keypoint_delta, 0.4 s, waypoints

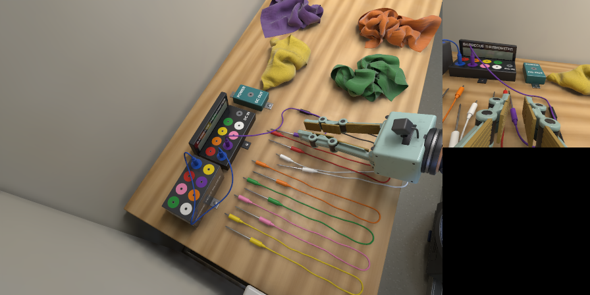R 157 565 344, -76 40 51, 56 0 83, 25. Base. Camera 615, -13 87 48, 99 14 0

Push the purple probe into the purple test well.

R500502500500500500500500500 B500500500
